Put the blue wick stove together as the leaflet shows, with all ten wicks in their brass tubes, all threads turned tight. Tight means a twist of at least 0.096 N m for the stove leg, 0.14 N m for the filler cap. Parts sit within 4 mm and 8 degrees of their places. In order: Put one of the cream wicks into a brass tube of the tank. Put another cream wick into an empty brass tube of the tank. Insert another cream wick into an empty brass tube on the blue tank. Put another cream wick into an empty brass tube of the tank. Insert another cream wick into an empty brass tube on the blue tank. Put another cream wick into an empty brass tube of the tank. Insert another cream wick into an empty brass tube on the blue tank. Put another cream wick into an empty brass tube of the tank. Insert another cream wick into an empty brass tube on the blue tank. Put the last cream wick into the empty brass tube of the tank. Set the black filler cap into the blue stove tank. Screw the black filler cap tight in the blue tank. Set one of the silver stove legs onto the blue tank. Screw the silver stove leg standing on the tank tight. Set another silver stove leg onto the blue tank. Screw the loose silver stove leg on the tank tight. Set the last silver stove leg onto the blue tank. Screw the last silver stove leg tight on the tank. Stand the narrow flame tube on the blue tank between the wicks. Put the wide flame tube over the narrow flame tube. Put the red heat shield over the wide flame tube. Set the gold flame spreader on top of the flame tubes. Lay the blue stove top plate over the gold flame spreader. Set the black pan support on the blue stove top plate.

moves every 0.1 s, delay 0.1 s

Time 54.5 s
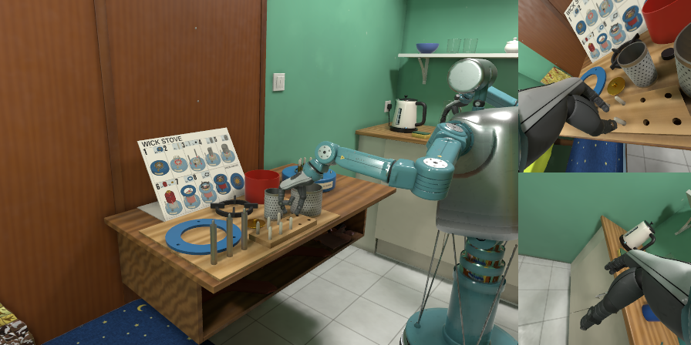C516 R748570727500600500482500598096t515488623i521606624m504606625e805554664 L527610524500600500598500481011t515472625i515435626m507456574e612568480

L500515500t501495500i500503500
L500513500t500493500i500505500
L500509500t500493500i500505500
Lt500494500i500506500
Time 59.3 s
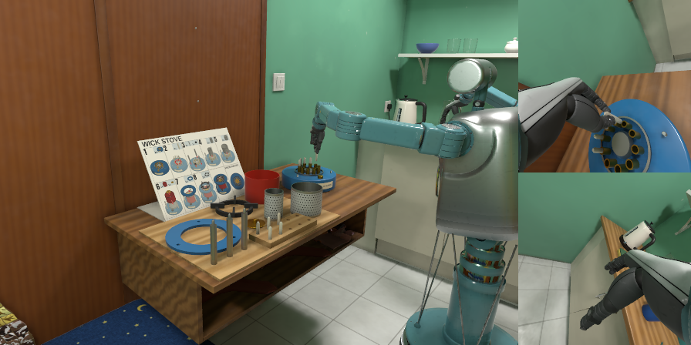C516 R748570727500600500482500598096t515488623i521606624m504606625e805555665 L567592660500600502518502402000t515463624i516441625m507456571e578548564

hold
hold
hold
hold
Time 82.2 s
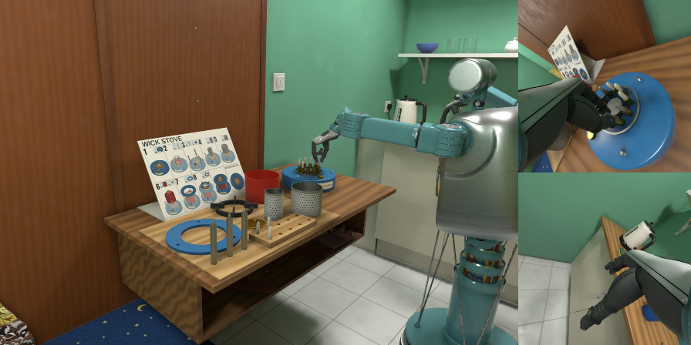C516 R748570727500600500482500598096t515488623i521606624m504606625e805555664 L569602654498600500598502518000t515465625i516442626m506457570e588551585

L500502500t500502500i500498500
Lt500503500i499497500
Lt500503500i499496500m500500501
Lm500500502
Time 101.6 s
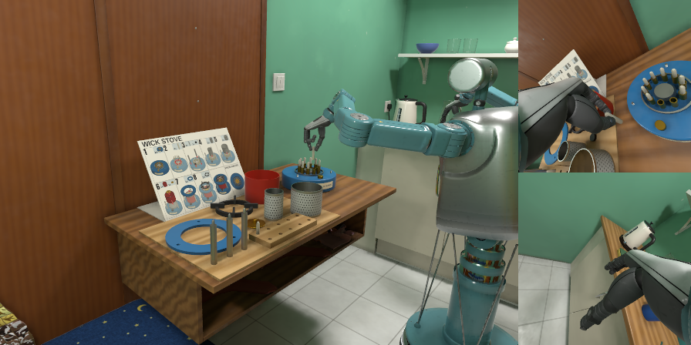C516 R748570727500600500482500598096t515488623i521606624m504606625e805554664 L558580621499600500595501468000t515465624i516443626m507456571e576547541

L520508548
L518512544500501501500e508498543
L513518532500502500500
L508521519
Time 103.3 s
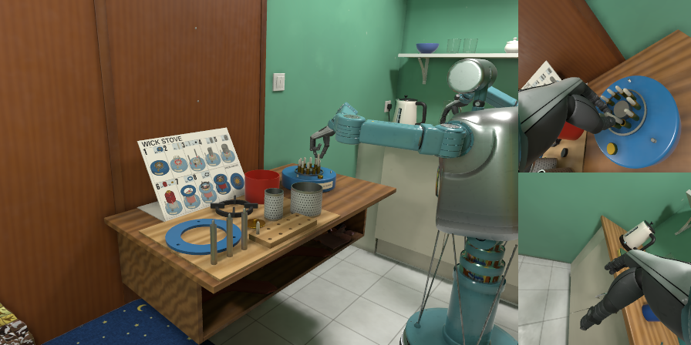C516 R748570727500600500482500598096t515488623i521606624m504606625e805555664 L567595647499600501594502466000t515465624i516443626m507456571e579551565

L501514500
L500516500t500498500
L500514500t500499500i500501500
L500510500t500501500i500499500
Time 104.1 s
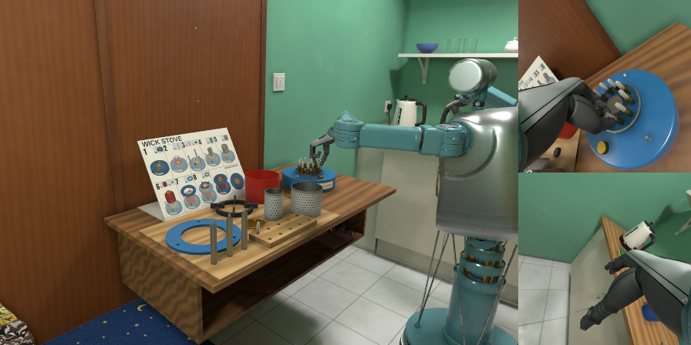C516 R748570727500600500482500598096t515488623i521606624m504606625e805555664 L567603647499600501594502466003t515467624i516442626m507456571e578555565

Lt500501500i499496500m500500502
hold
L500499500
L500491500m500500502
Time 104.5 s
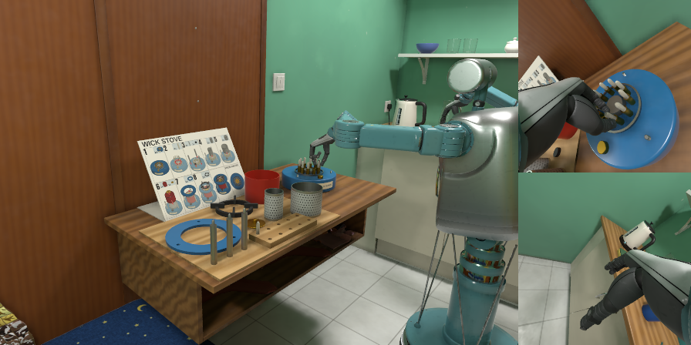C516 R748570727500600500482500598096t515488623i521606624m504606625e805555664 L567603647499600501594502466007t515469625i515438626m507456573e578555565

L500482500t500501500
L499475497t500503500i500497500e500485498
L496473491i500497499
L489478479
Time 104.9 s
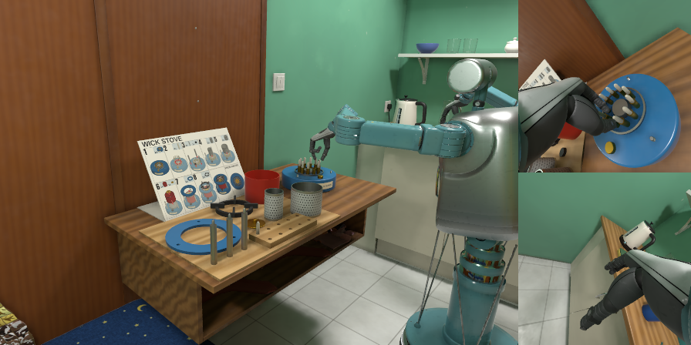C516 R748570727500600500482500598096t515488623i521606624m504606625e805555664 L567595646498600501594502466009t515470625i515436626m507456574e578552565

L483485466
L478490456
L475493451
L474495449
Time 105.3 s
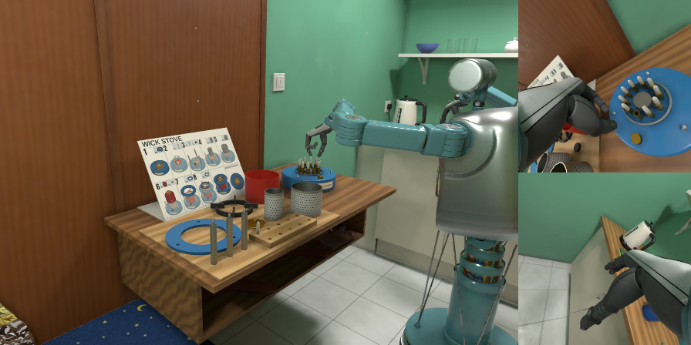C516 R748570727500600500482500598096t515488623i521606624m504606625e805555664 L559589631498600501594502466011t515471625i515435625m507456574e576550552

L475498449e503500450
L475499449
L474499449500499500500
L474501449
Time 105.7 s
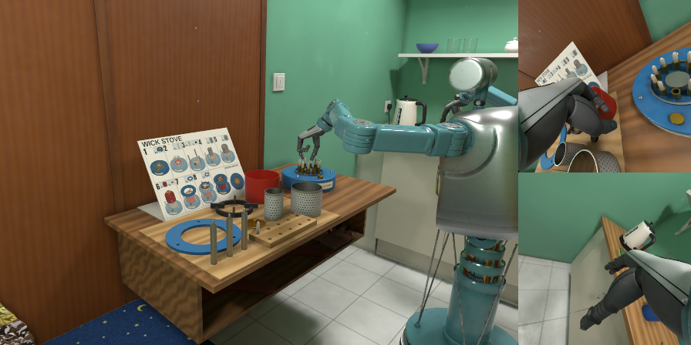C516 R748570727500600500482500598096t515488623i521606624m504606625e805554664 L549588609498600501594502466011t515472625i515435625m507456574e577551530

L474501449
L475502449
L475502449
L474503449
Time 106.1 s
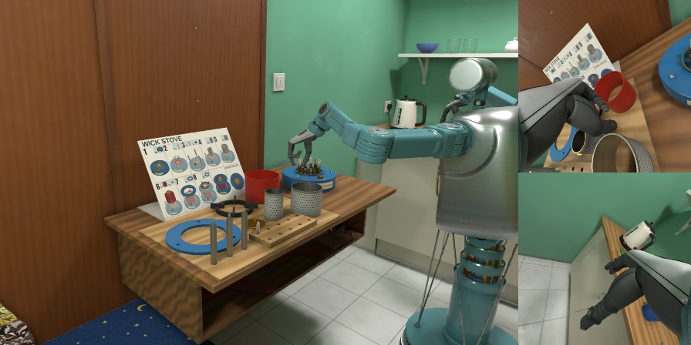C516 R748570727500600500482500598096t515488623i521606624m504606625e805554664 L538588587499600501594502467011t515472625i515435625m507456574e583553511

L474504449499500499500
L474504449e516505476
L474505449e515506478
L474506450e514505481
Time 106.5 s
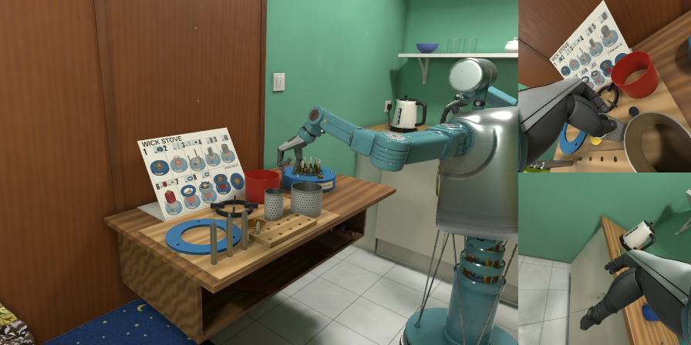C516 R748570727500600500482500598096t515488623i521606624m504606625e805554664 L527590565500600500594500466011t515472625i515435625m507456574e590555499

L475506450e513503484
L475508449e510503488
L475510450
L475511451
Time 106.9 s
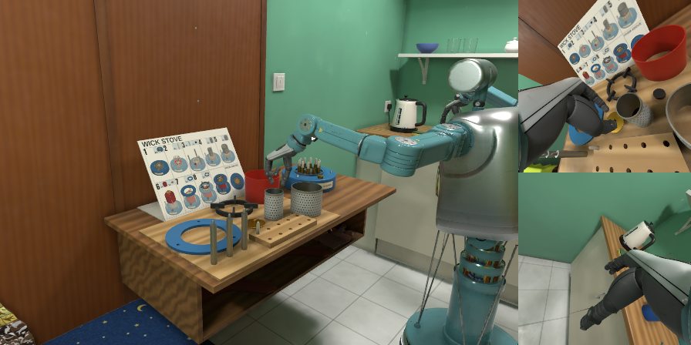C516 R748570727500600500482500598096t515488623i521606624m504606625e805555664 L516593543500600501594500467011t515472625i515435625m507456574e595556492

L475513451
L476516452500499500500
L478519456
L483521466
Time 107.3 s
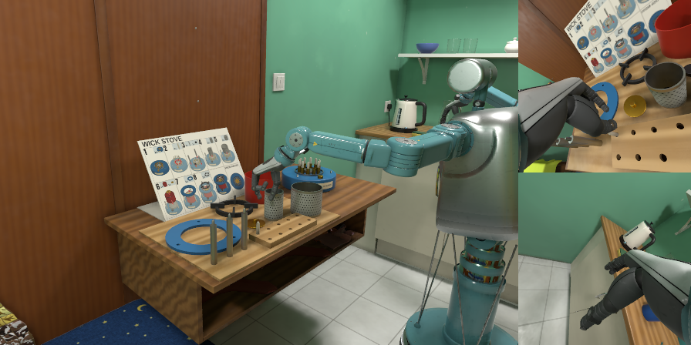C516 R748570727500600500482500598096t515488623i521606624m504606625e805555664 L505599523500600501594500467011t515472625i515435625m507456574e596556491

L488522477
L494519488
L498514495
L500508499
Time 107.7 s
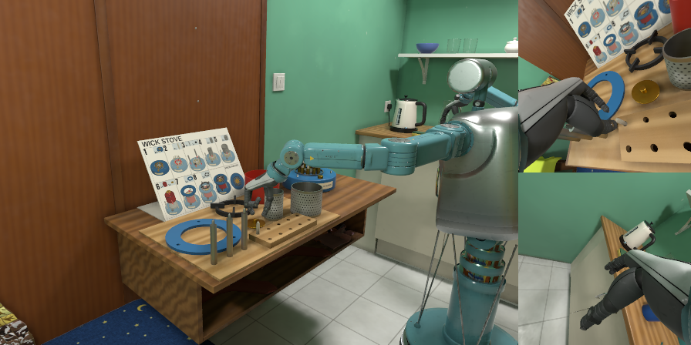C516 R748570727500600500482500598096t515488623i521606624m504606625e805555664 L501608514500600501594500467011t515472625i515435625m507456574e594557494

L500503500
hold
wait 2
L500505501499500500500
L499510501
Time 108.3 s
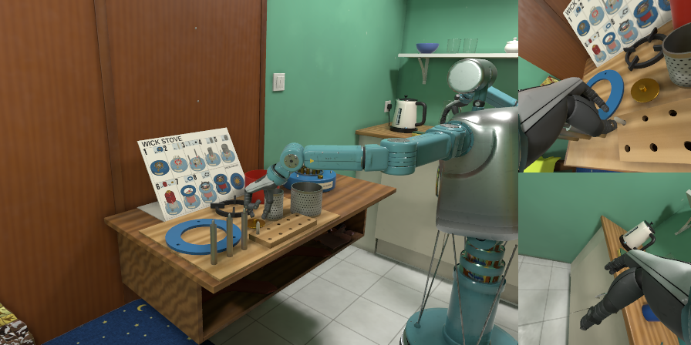C516 R748570727500600500482500598096t515488623i521606624m504606625e805555664 L501609514500600501595500467011t515472625i515435625m507456574e594557494

L499515501
L500515501t500496500i500501501
L500513500t500494500i500503501
L500509500t500494500i500505500
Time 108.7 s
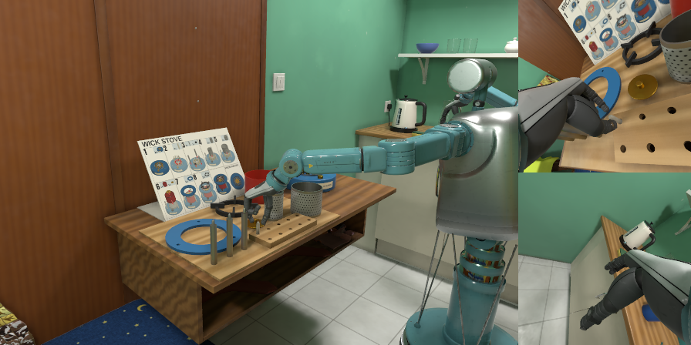C516 R748570727500600500482500598096t515488623i521606624m504606625e805555664 L501614515500600500595500467011t515471625i515435625m507456574e593557495

Lt500495500i500507500
Lt500495500i501507500
Lt500495500i501506500
Lt500499499
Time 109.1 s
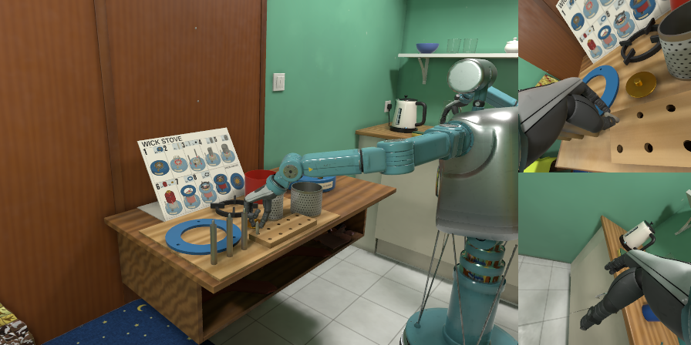C516 R748570727500600500482500598096t515488623i521606624m504606625e805555664 L501617515500600500595500467001t515464625i516441626m507456574e593557495

Lt501497498i501504498m500500499
Lm500500497
Li500503499
hold
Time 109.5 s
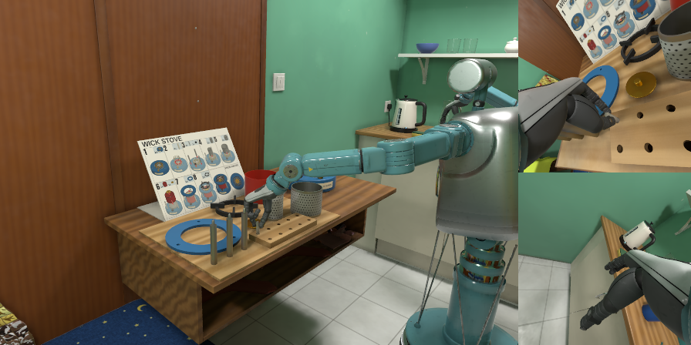C516 R748570727500600500482500598096t515488623i521606624m504606625e805555664 L501617515500600500595500467000t515464624i516443626m507456573e593557495

hold
hold
L500491500
L500481500
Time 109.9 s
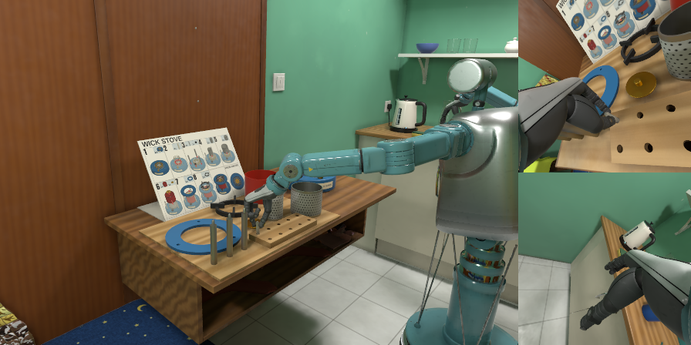C516 R748570727500600500482500598096t515488623i521606624m504606625e805555664 L501617515500600500595500467000t515464624i516442626m507456571e593557495

L502470503500501500500m500500499
L504463507500502500500
L509461519500504500500
L514463531500505500500e502501495
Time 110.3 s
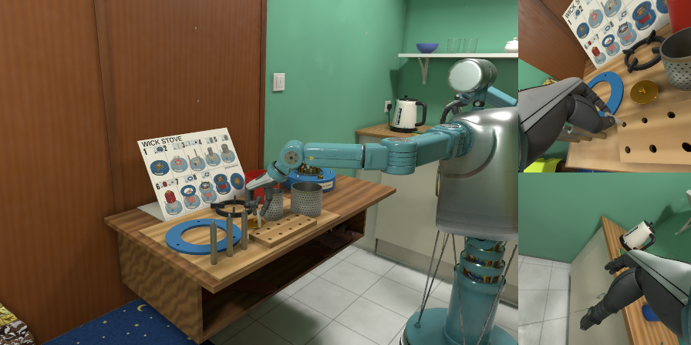C516 R748570727500600500482500598096t515488623i521606624m504606625e805555664 L502605516500600500594500466000t515464624i516442626m507456571e594556493

L519469540500505500500e503502497
L521474544500504500500e501501499
L523479547500503500500t500498500
L524482549501503500500
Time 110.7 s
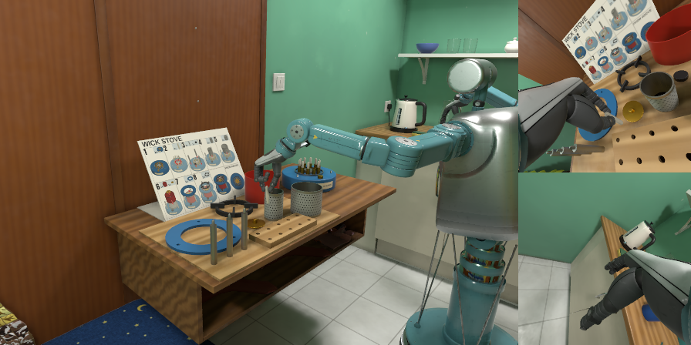C516 R748570727500600500482500598096t515488623i521606624m504606625e805555664 L509591531499600499592501460000t515464624i516442626m507456571e595557492

L524485549501504499500
L524487549500504499500
L524488550500503500500
L524490551500503500500
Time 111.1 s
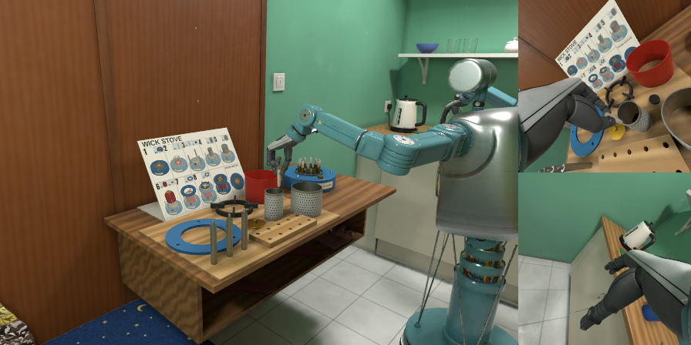C516 R748570727500600500482500598096t515488623i521606624m504606625e805555664 L519585552499600500590501455000t515465625i516443626m507456571e593555495

L524491550500503499500
L524492550501503500500
L524493551501503500500
L524494551500503500500
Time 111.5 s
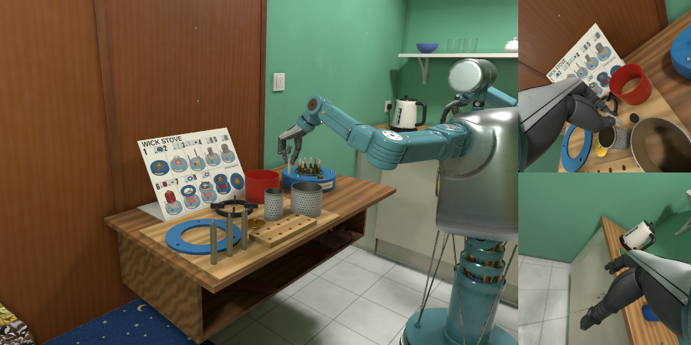C516 R748570727500600500482500598096t515488623i521606624m504606625e805555664 L530580574499600500588501452000t515465625i516443626m507456571e588554502

L525495551500503500500e484492529
L525497550501503500500e486491532
L524497550501503500500e487491534
L524499551500503500500
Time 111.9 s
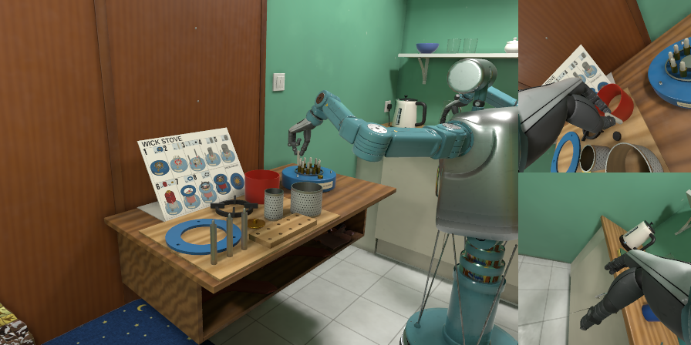C516 R748570727500600500482500598096t515488623i521606624m504606625e805555664 L540578595499600500586501448000t515465625i516443626m507456571e581551515

L525500551500503500500
L525502551501504500500
L524504551501504500500
L524507550500504500500
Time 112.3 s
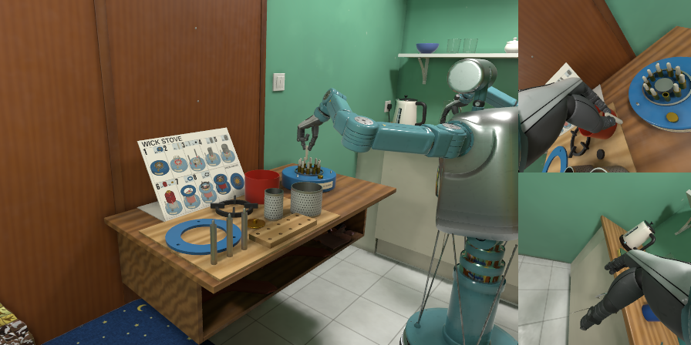C516 R748570727500600500482500598096t515488623i521606624m504606625e805555664 L551578617499600501583501444000t515465625i516443626m507456571e577548532

L523511548500504500500e499498541
L521515543501505500500e501500536
L515520531501505500500e501505523
L509524518500504500500
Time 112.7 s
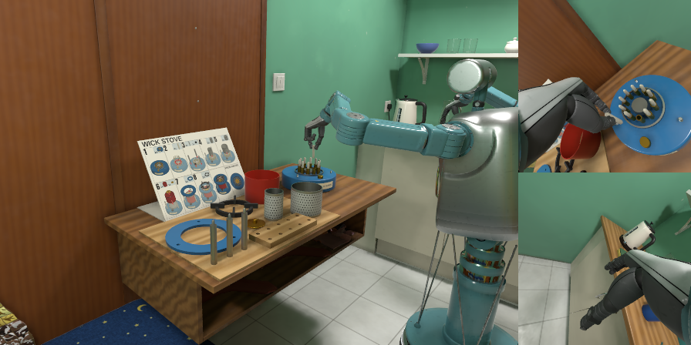C516 R748570727500600500482500598096t515488623i521606624m504606625e805555665 L560583638499600501579501439000t515465625i516443626m507456571e576548550

L504521508
L502514503
L501507500
hold
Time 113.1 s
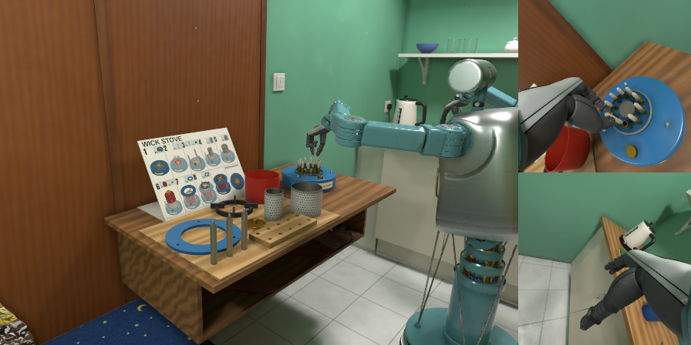C516 R748570727500600500482500598096t515488623i521606624m504606625e805555665 L563591643499600501577501436000t515465625i516443626m507456571e576551553

hold
hold
hold
L498504501
L497508501
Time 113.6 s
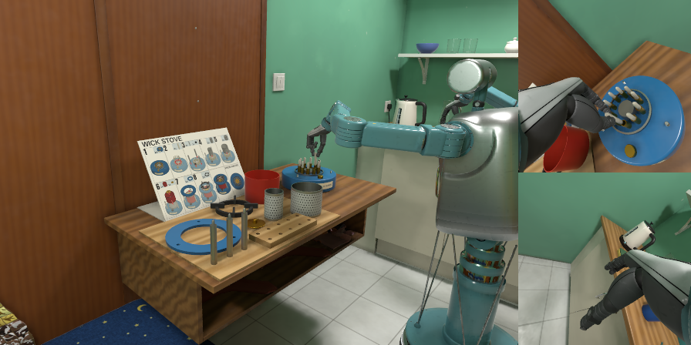C516 R748570727500600500482500598096t515488623i521606624m504606625e805555665 L563592643499600501577501436000t515465625i516443626m507456571e576551553

L498510501
L499511500
L500515500
L501518500i500502499
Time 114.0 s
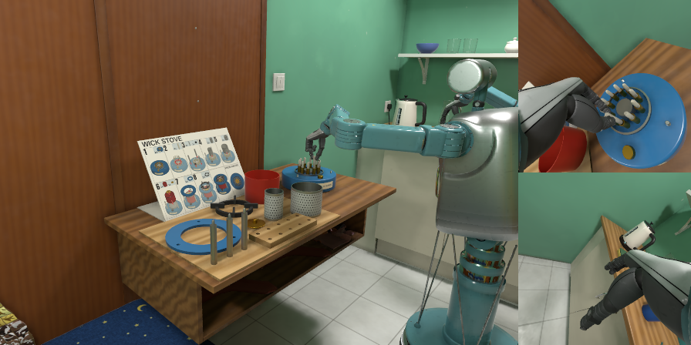C516 R748570727500600500482500598096t515488623i521606624m504606625e805555665 L562596643499600501577501436000t515465625i516443626m507456571e576553553

L501516499t500499500i500501500
L501513499t500501500i500499500
L500507499t500502500i500499500
Lt500502500i500498500
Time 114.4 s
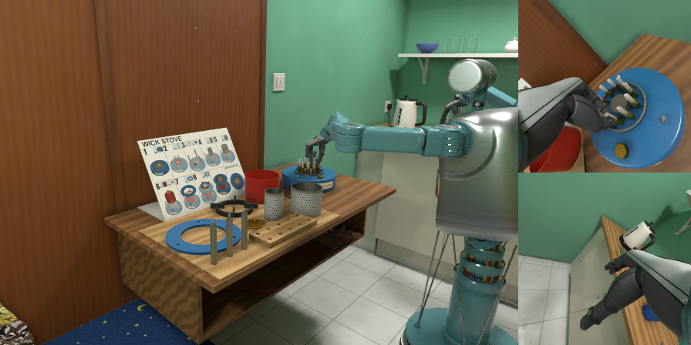C516 R748570727500600500482500598096t515488623i521606624m504606625e805555665 L563603643499600501577501436002t515465625i516442626m507456571e576556553

Lt500503500i499497500
Lt500503500i499495500m500500501
Lt500502500m500500502
Li500498500
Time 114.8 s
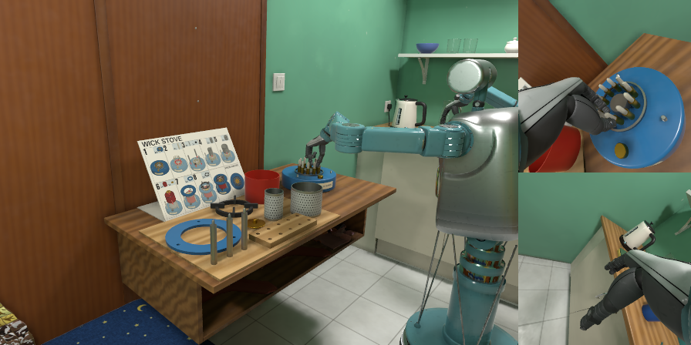C516 R748570727500600500482500598096t515488623i521606624m504606625e805555665 L562603643499600501577501436007t515469625i515438626m507456571e576556553

L500499500m499500502
L500494500
L500488501
L500487501m500500501
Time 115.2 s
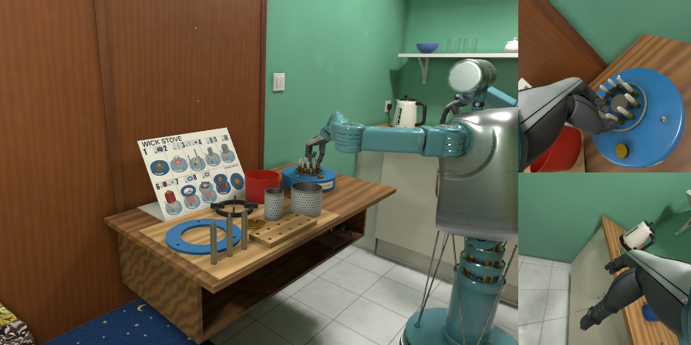C516 R748570727500600500482500598096t515488623i521606624m504606625e805555665 L562601643499600501577501436008t515469625i515437626m506456573e576556553

L500489500e500492498
hold
L500498500
L500500500
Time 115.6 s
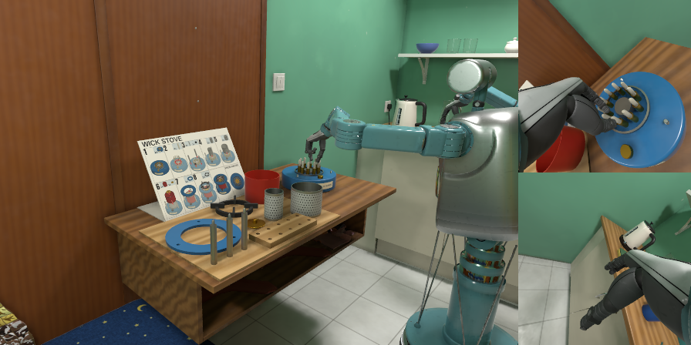C516 R748570727500600500482500598096t515488623i521606624m504606625e805555665 L562597643499600501577501436008t515469625i515437626m506456574e576553553

hold
R500499500 L500499500
R501494499e503487497 L501493500501501501500e502513500
R501486499e505473493 L501484500e505522503
R501480498e505466493 L500480498e509521506
R500481500e503468495 L500482499e511517509
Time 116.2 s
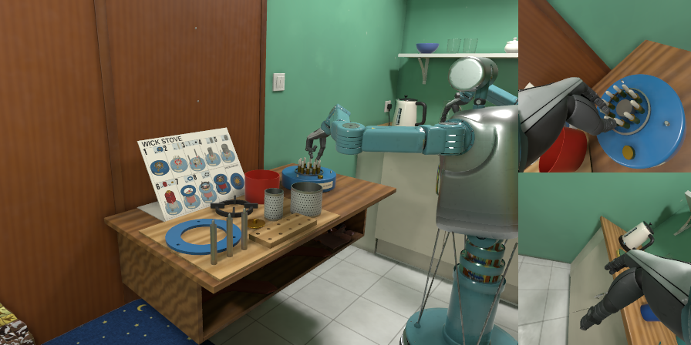C516 R748567726500600500482500598096t515488623i521606624m504606625e806550663 L563594643498600502576503436008t515469625i515437626m506456574e577558553

R499487502e502474496 L499489501e512519510
R499497501e501484497 L499498501e510521511
Re501493498 L499502501499499500500e506514507
Le502505503
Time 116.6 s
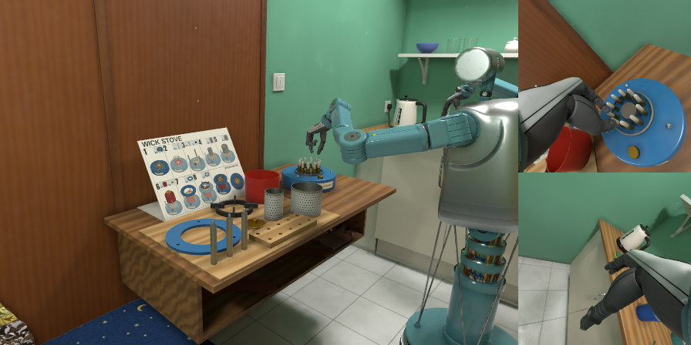C516 R748561727500600500482500598096t515488623i521606624m504606625e807539661 L563589643498600502576502436008t515469625i515437626m506456574e581566557

R500500500500500500500 L500498500500500500500
R500500500
B500502498
B501507490
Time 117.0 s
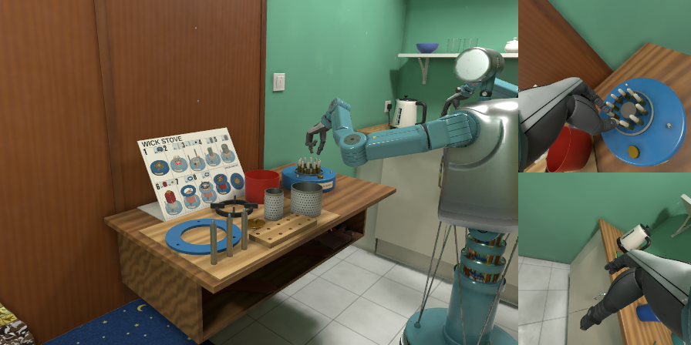C516 R748561727500600500482500598096t515488623i521606624m504606625e807539661 L562589643499600501577502436008t515469625i515437626m506456574e582567558

B502515476
B503523461
B505531448
B506537438
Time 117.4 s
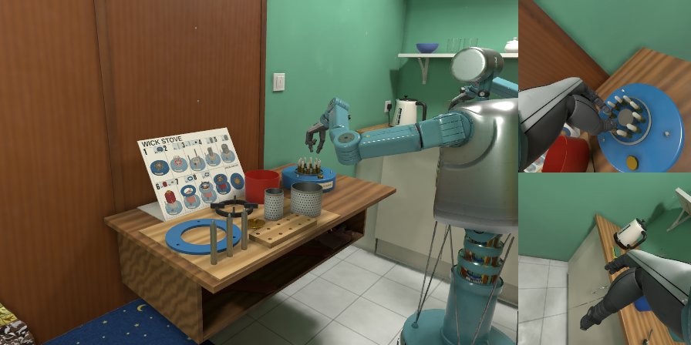C516 R754561721500600500489500599096t515488623i521606624m504606625e808539652 L563589650499600501572502431008t515469625i515437626m506456574e577567564

B507541432
B507542430
B507541432
B507538437
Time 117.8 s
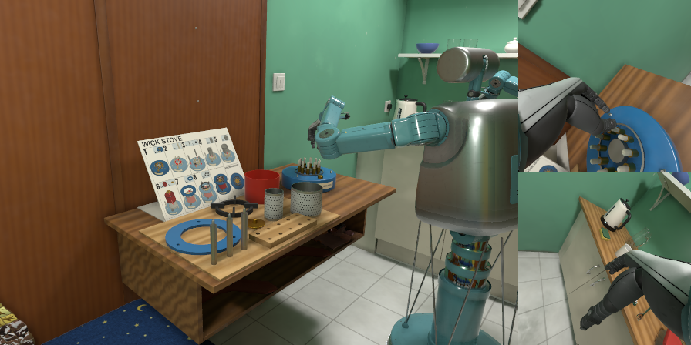C516 R769561701500600500509500600096t515488623i521606624m504606625e809539622 L568589670499600501557502418008t515469625i515437626m506456574e564567583

B506533445
B504526455
B502518469
B501509485
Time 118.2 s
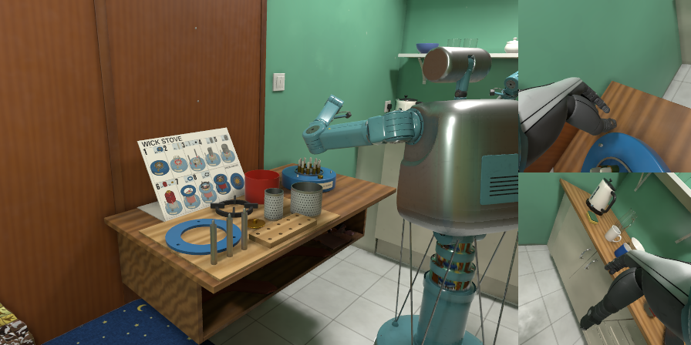C516 R779561683500600500526500597096t515488623i521606624m504606625e804539598 L575589686499600501542501409008t515469625i515437626m506456574e556567602

hold
hold
hold
hold
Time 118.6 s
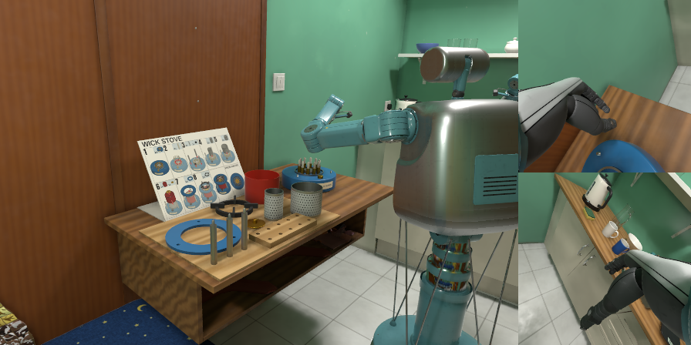C516 R780561680500600500529500596096t515488623i521606624m504606625e803539594 L577589689499600501539502408008t515469625i515437626m506456574e556567604

hold
hold
hold
Lt500509501i499488500m500499506
Lt498532501i499464497m499486526
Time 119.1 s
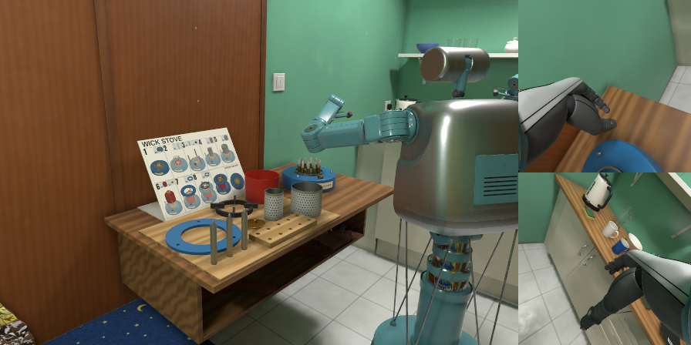C516 R780561680500600500529500596096t515488623i521606624m504606625e803539594 L577589689499600502539502408008t515469625i515437626m506456574e556567604

Lt498550493i502446488m497450540
Lt501552484i505450483m497429529
Lt500538481i505471487m499434508
Lt501519487i504485490m501462494
